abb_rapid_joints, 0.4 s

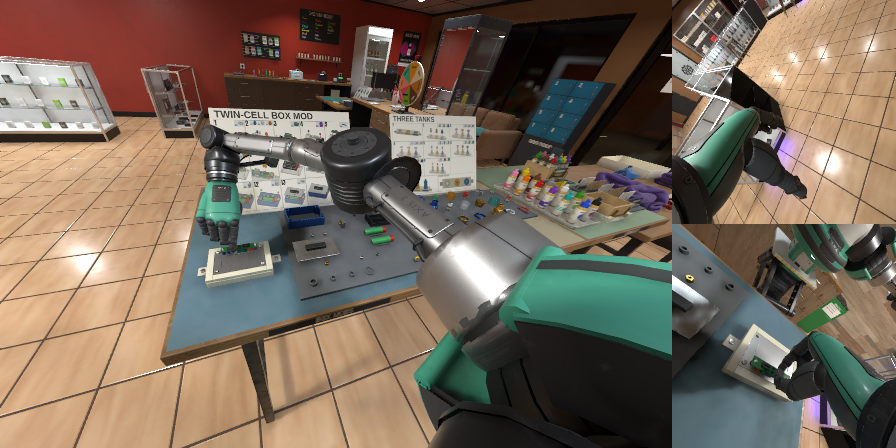R joints 105 18 -113 42 141 -107 -135, 549 -148 48, 1 10 -99, -91 40 4, 1, tips 15 35 124, 16 58 125, 6 46 63, -10 44 56, -22 42 51. L joints 110 68 -61 106 69 -111 58, 477 360 297, 0 0 -100, -85 -53 0, 96, tips 15 12 123, 21 -106 124, 4 -106 125, -13 -107 122, -28 -104 102. Torso joints 233. Base. Head -40 30. Camera 130 -58 399, 59 -56 -59, -64 -76 9
T_ROB_R: MoveAbsJ [105.3,18.3,-112.6,41.9,141.1,-106.5,-134.8], vmax, fine, tool0;
T_ROB_R: g_MoveTo 1.2;
T_ROB_R: Set_thumb [14.8,35.5,123.8];
T_ROB_R: Set_index [15.9,57.9,125.1];
T_ROB_R: Set_middle [6.1,45.5,62.6];
T_ROB_R: Set_ring [-10.0,43.6,56.1];
T_ROB_R: Set_little [-22.3,42.1,50.7];
T_ROB_L: MoveAbsJ [110.0,67.9,-61.5,106.1,69.0,-111.3,57.9], vmax, fine, tool0;
T_ROB_L: g_MoveTo 96.0;
T_ROB_L: Set_thumb [15.1,12.0,123.1];
T_ROB_L: Set_index [21.1,-105.7,124.2];
T_ROB_L: Set_middle [4.0,-106.2,125.3];
T_ROB_L: Set_ring [-12.5,-106.9,121.5];
T_ROB_L: Set_little [-28.1,-104.4,102.2];
Set_torso [232.5];
Set_base [0.0,0.0,0.0];
Set_head [-40.3,29.9];

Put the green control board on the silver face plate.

T_ROB_R: g_MoveTo 4.9;
T_ROB_R: Set_thumb [14.5,32.3,124.1];
T_ROB_R: Set_index [15.6,60.3,125.5];
T_ROB_R: Set_middle [6.1,45.5,62.4];
T_ROB_R: Set_ring [-10.2,42.9,56.8];
T_ROB_R: Set_little [-22.1,42.1,50.6];
